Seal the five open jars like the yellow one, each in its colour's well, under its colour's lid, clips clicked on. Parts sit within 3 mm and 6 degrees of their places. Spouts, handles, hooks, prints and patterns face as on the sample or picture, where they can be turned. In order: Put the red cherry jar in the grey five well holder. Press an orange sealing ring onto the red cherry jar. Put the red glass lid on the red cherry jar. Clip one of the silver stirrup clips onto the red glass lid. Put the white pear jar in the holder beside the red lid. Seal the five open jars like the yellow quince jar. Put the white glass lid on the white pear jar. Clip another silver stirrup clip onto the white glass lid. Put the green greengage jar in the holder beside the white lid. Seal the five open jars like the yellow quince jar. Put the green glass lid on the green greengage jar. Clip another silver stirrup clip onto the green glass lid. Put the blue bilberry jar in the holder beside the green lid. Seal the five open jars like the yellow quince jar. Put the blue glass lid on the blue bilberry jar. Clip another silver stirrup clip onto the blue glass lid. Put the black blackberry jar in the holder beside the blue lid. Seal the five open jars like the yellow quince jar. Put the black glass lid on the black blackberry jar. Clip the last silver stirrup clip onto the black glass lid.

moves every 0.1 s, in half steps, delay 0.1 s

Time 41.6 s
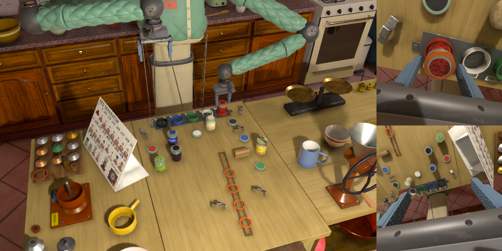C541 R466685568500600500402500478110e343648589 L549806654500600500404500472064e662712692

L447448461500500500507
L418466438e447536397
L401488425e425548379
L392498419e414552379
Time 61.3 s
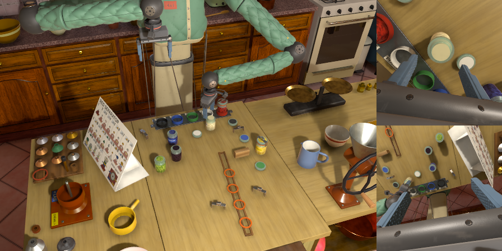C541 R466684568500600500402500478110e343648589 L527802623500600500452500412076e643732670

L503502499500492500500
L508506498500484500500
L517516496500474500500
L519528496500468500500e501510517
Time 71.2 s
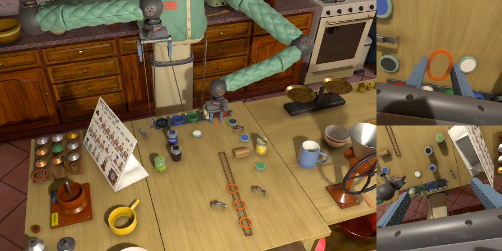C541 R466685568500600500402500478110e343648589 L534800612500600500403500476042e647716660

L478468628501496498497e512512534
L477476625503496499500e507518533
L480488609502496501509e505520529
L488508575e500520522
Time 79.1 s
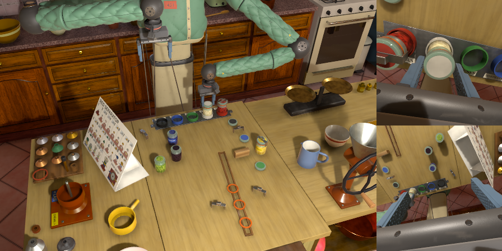C541 R466685567500600500402500478110e343648589 L527805648500600500404500472053e648727673

L501498503
hold
hold
hold
L501480503e505486489
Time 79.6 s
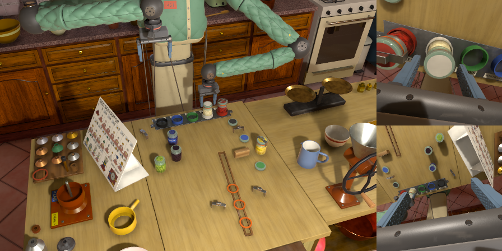C541 R466685568500600500402500478110e343648589 L527805648500600500404500472067e648727673

L503460499
L514438490
L530428479
L557456456e540438511
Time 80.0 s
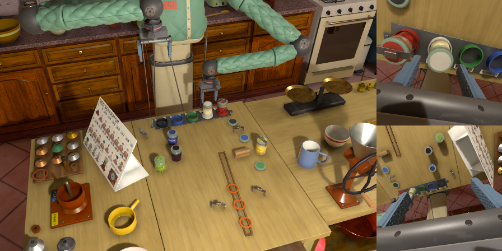C541 R466685568500600500402500478110e343648589 L530794645500600500404500472067e651720672

L579502436500502500469e543440522
L593532424e538448529
L593544424e529464528
L590546427e520472520
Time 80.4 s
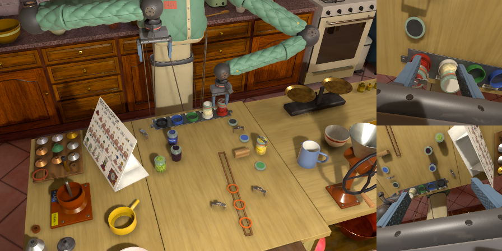C541 R466685568500600500402500478110e343648589 L548798630500600500404500473042e659710678

L587546427e516476512
L580540435498502499500
L570536443
L551526457
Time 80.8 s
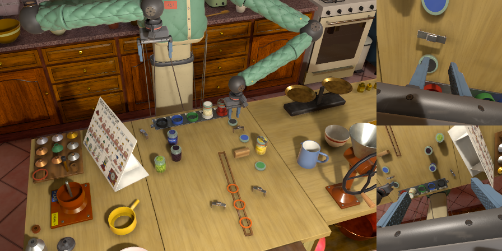C541 R466685568500600500402500478110e343648589 L563807618500600500403500474036e662706681

L533516474
L515506488
hold
L499498502500500500500
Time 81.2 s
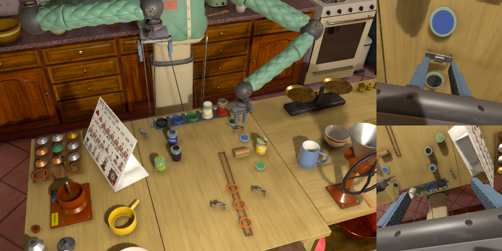C541 R466685568500600500402500478110e343648589 L570810612500600500403500474036e662705682

hold
L498500503
L498514506
L499532509
L498540506
L498536503500500500464e488516485
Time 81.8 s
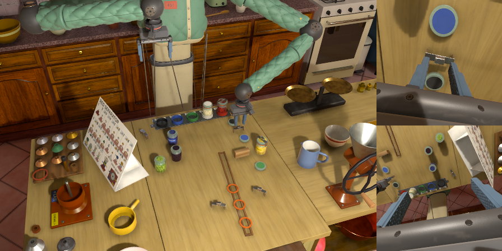C541 R466685568500600500402500478110e343648589 L570815613500600500403500474036e661708682

L498522503e491508485
hold
hold
L498496503
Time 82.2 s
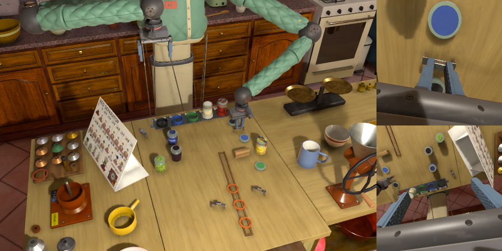C541 R466685568500600500402500478110e343648589 L570819613500600500403500474020e661709681

L498482503
L495460504
L484434514
L466418528
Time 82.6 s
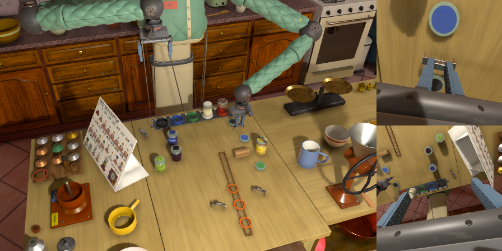C541 R466685568500600500402500478110e343648589 L569814614500600500403500474019e661707682

L442420546e501488487
L424430560
L410438571
L407448571500498500500
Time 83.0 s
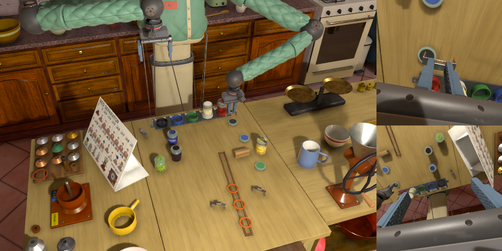C541 R466684568500600500402500478110e343648589 L556798624500600500403500474019e662705681

L405450575e469532459
L409454572e464534453
L414472568e459542453
L425496559502498501500e457550460
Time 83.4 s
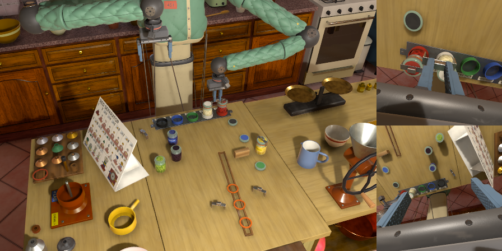C541 R466685568500600500402500478110e343648589 L534788640500600499404500473019e654714672

L455516537
L481526519500500500500
L495520508
hold
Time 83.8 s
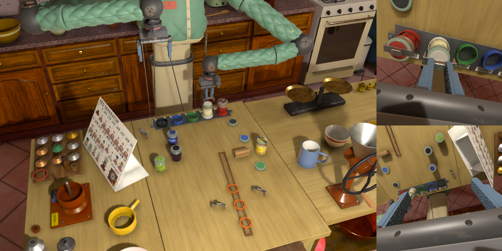C541 R466685568500600500402500478110e343648589 L528792645500600500404500472019e650721670

hold
hold
L498510511
L495524518
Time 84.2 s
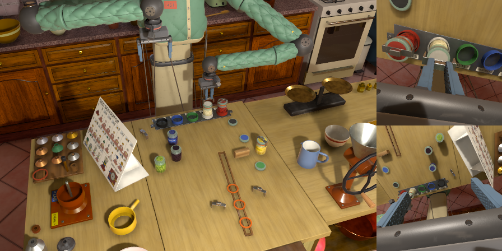C541 R466685568500600500402500478110e343648589 L528793646500600500404500472019e650721670

L496532517
L499534509
L500532504
L499532502e497506498
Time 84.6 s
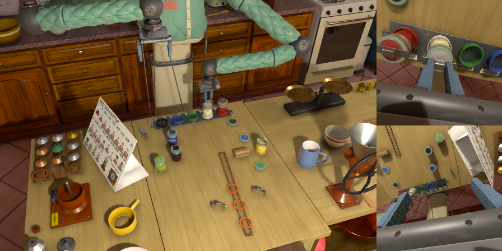C541 R466685568500600500402500478110e343648589 L527801648500600500404500472019e648725672

L501532503e495504497
L501530503e497506498
L501530503
L502528501
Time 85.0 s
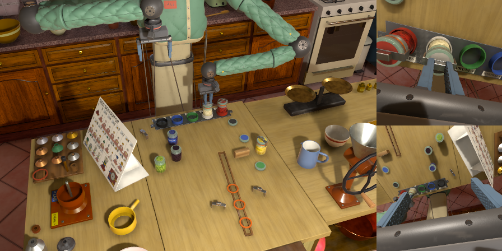C541 R465685568500600500402500478110e343648589 L527803648500600500404500472020e648725671

L502518501
L502506501
L501494503
L501484503
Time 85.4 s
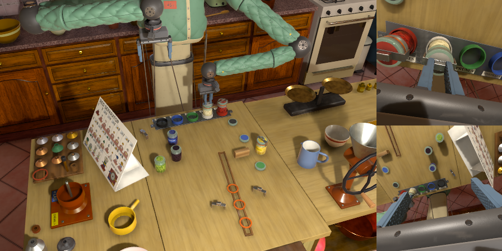C541 R466685567500600500402500478110e343649589 L527803648500600500404500472020e648725672

L501482503
hold
hold
hold
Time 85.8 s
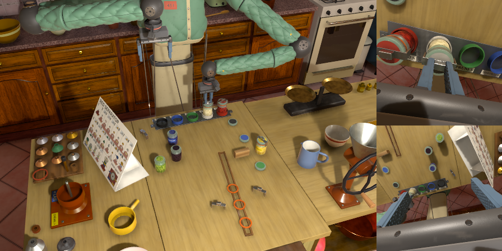C541 R466684568500600500402500478110e343648589 L527801648500600500404500472020e649725672

hold
hold
L500502504
L498508506
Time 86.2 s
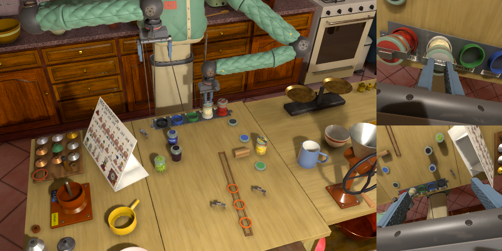C541 R466685568500600500402500478110e343648589 L527801648500600500404500472020e648725672

L500508504
hold
L501496503
L501498503500500500516
hold
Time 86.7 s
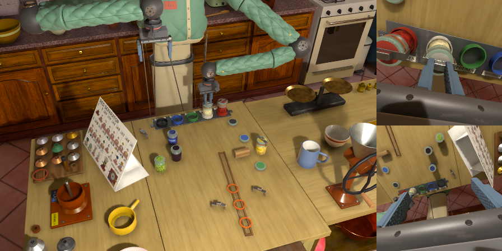C541 R466684568500600500402500478110e343648589 L527802648500600500404500472020e648725672

hold
hold
hold
hold
L499480502
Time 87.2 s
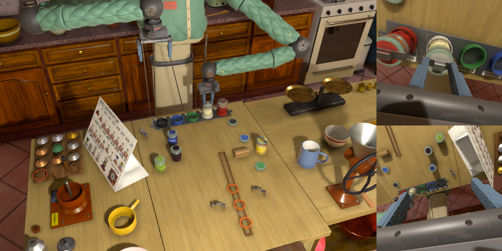C541 R466685568500600500402500478110e343648589 L527802648500600500404500472036e648725672

L494462494500502500500e501482479
L480456468500510500500e487482454
L463462439500516500540e468486427
L448482414500524500540e451494409
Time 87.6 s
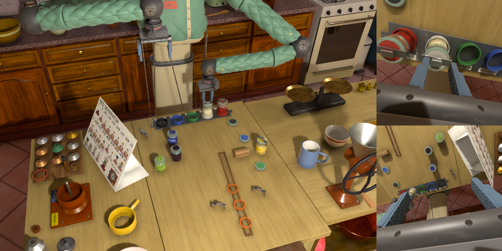C541 R466684568500600500402500478110e343648589 L524796643500600500403500477036e645723664

L438498396500528500540e439496402
L435506390500530500538e431496404
L436506393500528500500e432492409
L436506392497530501500e427490413
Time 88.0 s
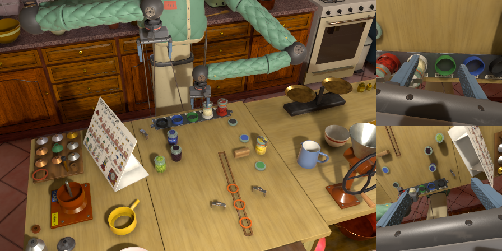C541 R465685567500600500402500478110e343648589 L512795621500600501400500496076e632722644

L436506392497530501500e425490417
L437506394499530502500e425488424
L437506391499530502500e421488426
L435504390499530502500e417486430
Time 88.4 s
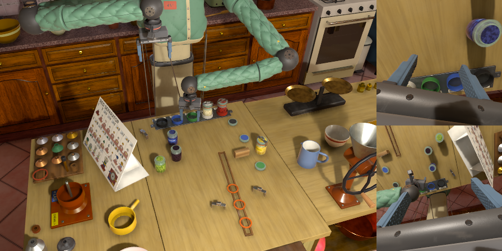C541 R465685568500600500402500478110e343648589 L498798598500600501402500518076e616720628

L437506391500530500500e414488433
L437506391498530499500e411488438
L437506394497528501500e409488442
L438504396499528502500
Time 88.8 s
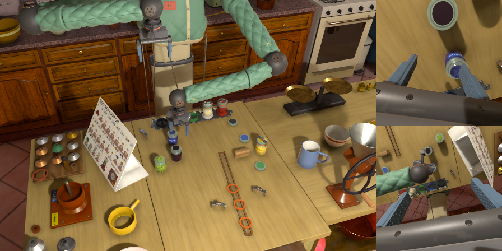C541 R465685567500600500402500478110e343648589 L484799575500600501408500539076e598717615

L437504394499530502500
L442504401497528501500
L451504417497524501500
L465502440497516501500
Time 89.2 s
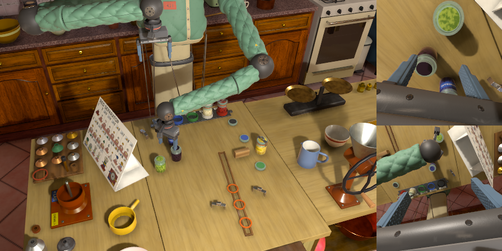C541 R465685567500600500402500478110e343648589 L471801553500600501418500557076e580715606

L478500460497510501500
L492498483500506500500
L498496496500502500500
hold
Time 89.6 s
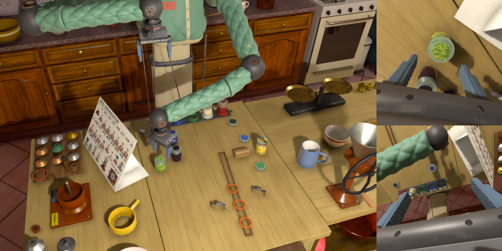C541 R465685568500600500402500478110e344648589 L467802545500600501422499563076e575714604

hold
L494510494e474504496
L488526485e460510496
L489544488
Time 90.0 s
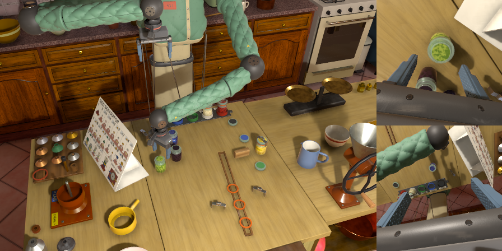C541 R465685568500600500402500478110e343648589 L466803544500600500422500563076e572715604

L493558496
L500554500
L503538502497500501460
L503518502497500501460
